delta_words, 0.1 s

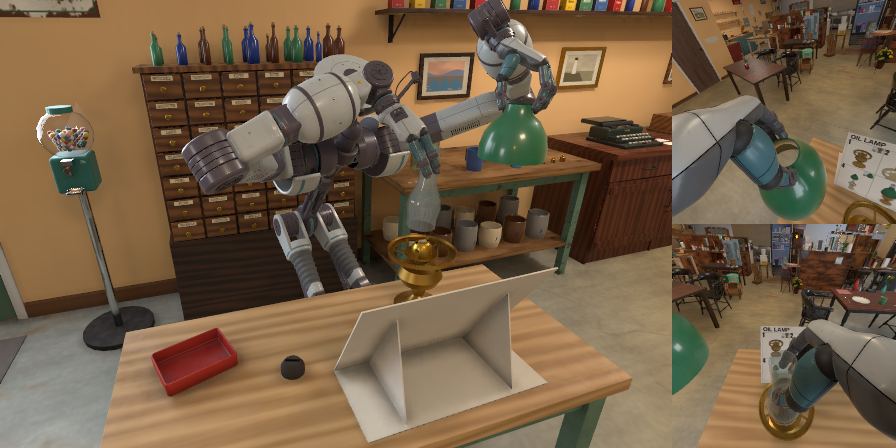R 227 280 979, 47 88 2, 6 0 -100, 38, tips 21 26 153, 29 84 155, 5 84 154. L 455 143 1043, -17 93 -34, -89 0 46, 55, tips 21 -20 153, 30 -94 155, 6 -96 155. Camera 676, 0 41 91, 100 1 0

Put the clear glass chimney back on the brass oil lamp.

R left 2 down 15 near 25 tipnear 1 cw 2 tipleft 2 close 15t502526494i500484496m501491497 L up 2 away 1 close 15t503475496i499518497m501509498
